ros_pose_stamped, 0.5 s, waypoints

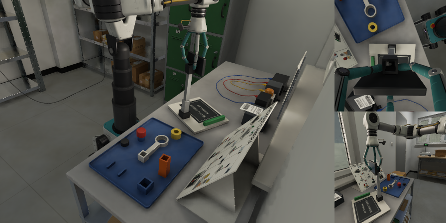R 513 -8 1037, 4 1 -100, -64 77 -2, 33, tips 0 -23 199, 21 11 199, -20 11 199. Base. Camera 995 -804 1407, -50 65 -56, 77 64 6
pose: {position: {x: 0.5134, y: -0.0078, z: 1.0373}, orientation: {x: -0.339, y: 0.941, z: -0.005, w: 0.021}}
gripper: {position: 0.0333}
thumb: {thumb_x: 0.0000, thumb_y: -0.0231, thumb_z: 0.1993}
index: {index_x: 0.0210, index_y: 0.0109, index_z: 0.1992}
middle: {middle_x: -0.0195, middle_y: 0.0112, middle_z: 0.1986}
base: {forward: 0.0000, left: 0.0000, turn_left: 0.000}

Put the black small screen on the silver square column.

pose: {position: {x: 0.5140, y: -0.0074, z: 0.9551}, orientation: {x: -0.339, y: 0.941, z: -0.006, w: -0.003}}
gripper: {position: 0.0183}
thumb: {thumb_x: 0.0000, thumb_y: -0.0124, thumb_z: 0.1969}
index: {index_x: 0.0070, index_y: 0.0004, index_z: 0.1943}
middle: {middle_x: -0.0087, middle_y: 0.0042, middle_z: 0.1946}
base: {forward: -0.0001, left: -0.0001, turn_left: 0.000}
